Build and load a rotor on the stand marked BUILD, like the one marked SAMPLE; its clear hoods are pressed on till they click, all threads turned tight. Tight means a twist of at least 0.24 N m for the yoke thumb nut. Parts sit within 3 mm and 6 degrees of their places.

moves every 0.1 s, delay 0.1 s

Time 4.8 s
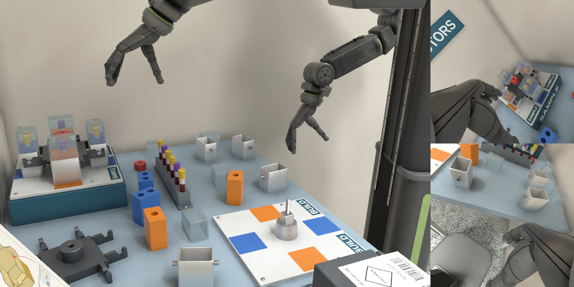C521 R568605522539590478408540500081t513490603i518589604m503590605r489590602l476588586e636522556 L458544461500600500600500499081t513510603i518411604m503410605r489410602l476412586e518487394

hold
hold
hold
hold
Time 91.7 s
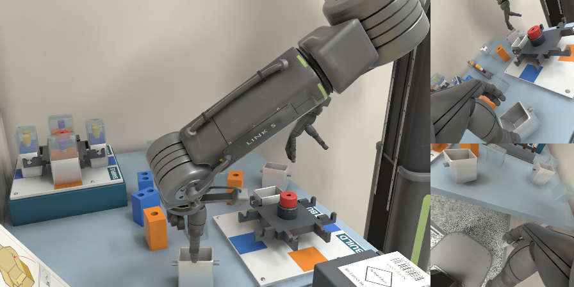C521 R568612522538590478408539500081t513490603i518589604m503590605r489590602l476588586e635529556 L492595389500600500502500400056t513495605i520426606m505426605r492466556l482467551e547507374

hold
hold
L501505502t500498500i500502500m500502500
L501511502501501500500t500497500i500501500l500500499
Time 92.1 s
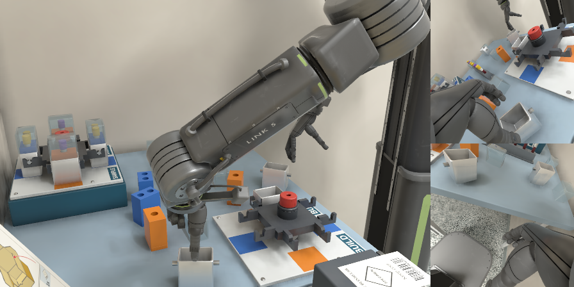C521 R568612522538590478408539500081t513490603i518589604m503590605r489590602l476588586e635529556 L492595389500600500502500400056t513495605i520426606m505427605r492466556l482467551e547507374

L501516503t500488500i500505500m500506500r500500498l500500498
L500516502t500498500i500501500m500501500r500501500l501500500
L500513502t500502500m500499500
L501509501r500500501l500500501
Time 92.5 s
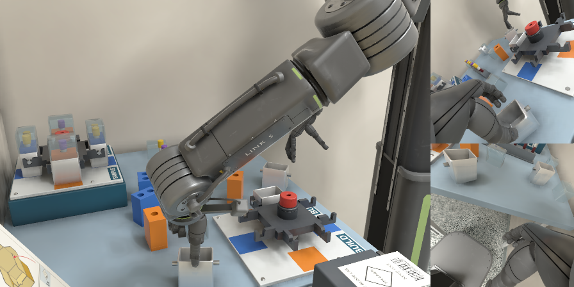C521 R568612522538590478408539500081t513490603i518589604m503590605r489590602l476588586e635529556 L492601390501600501501501400048t513490605i520429606m505429605r492467555l482467550e545511378

Le497500502
hold
hold
hold
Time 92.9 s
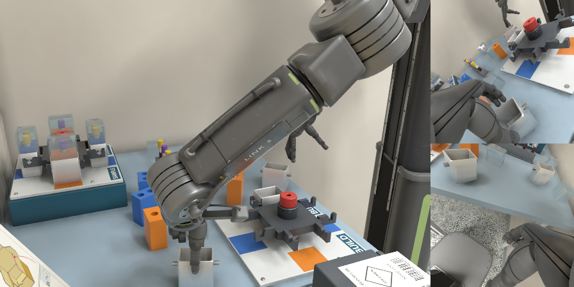C521 R568612522538590478408539500081t513490603i518589604m503590605r489590602l476588586e635529556 L492602390500600501501501400052t513493605i520428606m505428605r492466556l482467550e544511378

hold
Lt500498500i500502500m500503500
Lt500496500i500504500m500505500
hold
Lt500496500i500504500m500505500
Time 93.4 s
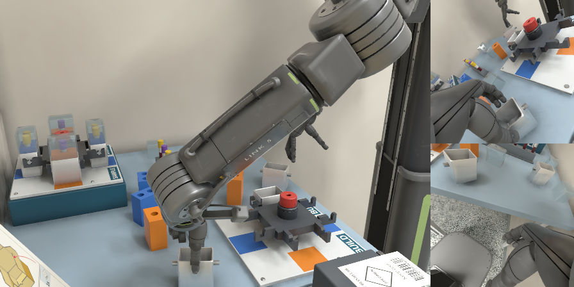C521 R568612522538590478408539500081t513490603i518589604m503590605r489590602l476588586e635529556 L492602390500600501501501400045t513490605i520432606m505432605r492466556l482467550e544511378

Lt500497500i500505500m500505500
Lt500496500i500505500m500505500
Lt500496500i500506500m500505500
Lt500501500i500506500m501500500
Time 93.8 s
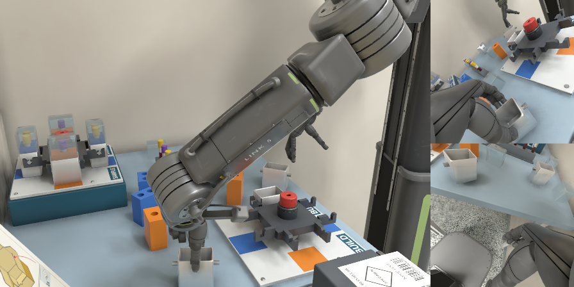C521 R568612522538590478408539500081t513490603i518589604m503590605r489590602l476588586e635529556 L492602390500600501501501400038t513487605i520437606m505437605r492466556l482467550e544511378

Lt500496499i500503499m500502499
Lt501485497i499506498m500506498r500500498l500500498
Lt502474494i499510498m499511497l501500498
Lt502473493i499512497m500512496r500500497
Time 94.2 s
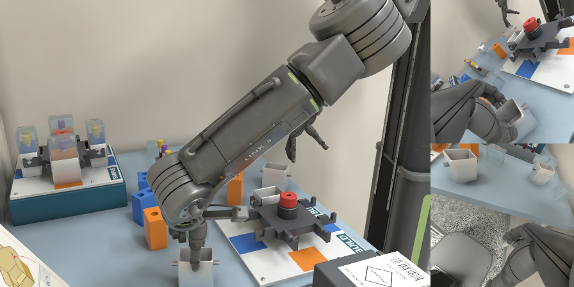C521 R568612522538590478408539500081t513490603i518589604m503590605r489590602l476588586e635529556 L492602390500600501501501400035t513486604i520438605m505438605r492466554l482467549e544511378

L501497501i499514497m500513496l501499498
L502487502500503500500t502474493r500500498l501500498
L505476504500508501500r500500498l500500498
L514465510500514501500r500500498l500500498
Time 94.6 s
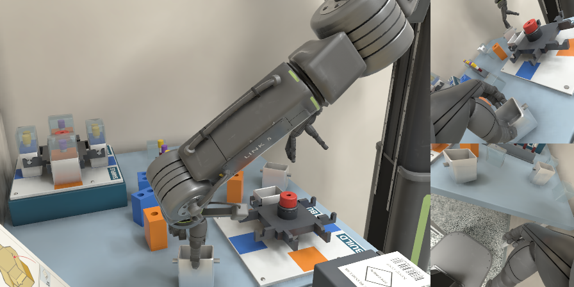C521 R568612522538590478408539500081t513490603i518589604m503590605r489590602l476588586e635529556 L492599390500600501498501400034t512486604i521439605m506438605r492466552l483467547e545509377

L524461516500519500500
L534462522500521500500r500500498l500500498
L541467526500522500500
L545473529500523500500
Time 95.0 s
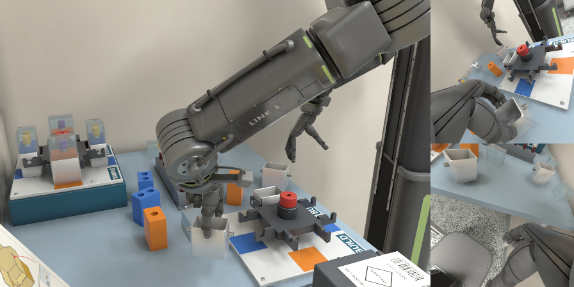C521 R568612522538590478408539500081t513490603i518589604m503590605r489590602l476588586e635529556 L502587396499600500476500403034t512486604i521439605m506438605r492466549l482467545e552500369

L547477531500524499500t503474493r500499498l500499499
L548481531500524499500
L549483532501523499500
L550484532501523499500
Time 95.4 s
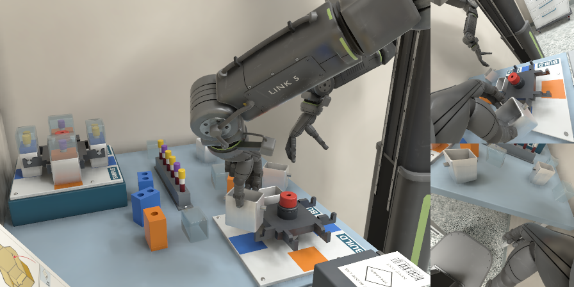C521 R568612522538590478408539500081t513490603i518589604m503590605r489590602l476588586e635529556 L517580406499600500451499413034t513486604i521439605m506438605r492466548l482466544e559494365

L550485532501523499500
L550486532500524499500r499499499l500499499e506492497
L550489532500524499500
L550493533500524499500
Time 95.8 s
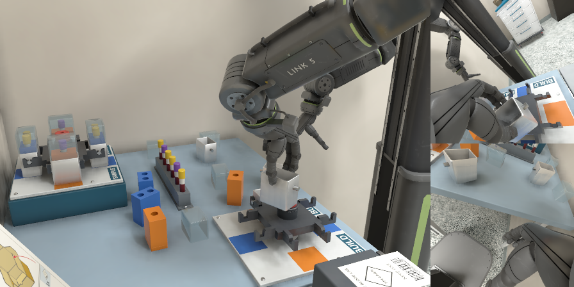C521 R568612522538590478408539500081t513490603i518589604m503590605r489590602l476588586e635529556 L533576416500600500429499429034t513486604i521439605m506439605r491465547l482465543e562491364

L549499533501523499500
L546509531501522500500
L541518527501521500500
L530524520500519500500
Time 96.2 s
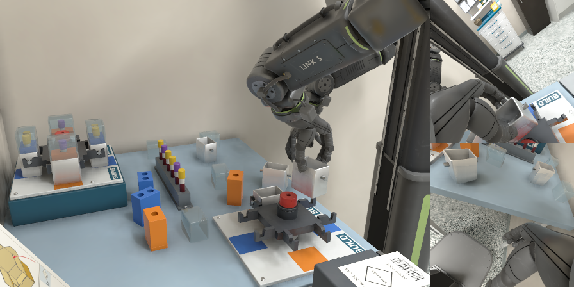C521 R568612522538590478408539500081t513490603i518589604m503590605r489590602l476588586e635529556 L549578426500600500413500450034t513486604i521439605m506439605r491465547l482465543e560495365

L519525513500515499500
L509521507500510499500
L503515503500506500500
L501508501500504500500
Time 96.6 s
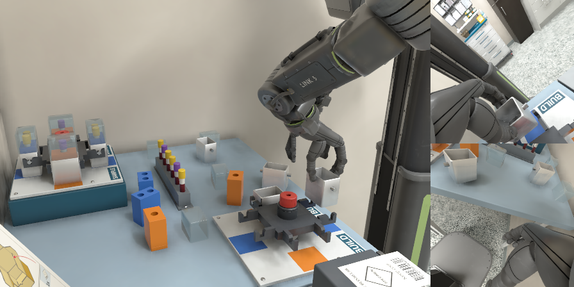C521 R568612522538590478408539500081t513490603i518589604m503590605r489590602l476588586e635529556 L553586429500600500407500463034t513486604i521439605m506439605r491465547l482465543e557502368

hold
hold
hold
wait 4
Lt504473493r500499500
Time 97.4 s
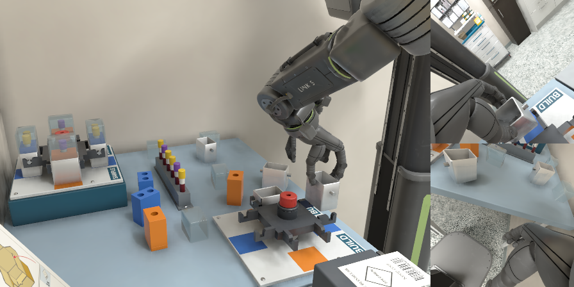C521 R568612522538590478408539500081t513490603i518589604m503590605r489590602l476588586e635529556 L553587429500600500406500465034t513486604i521439605m506439605r491465547l482465543e556502369

hold
hold
L499501501501498500500
L499503501
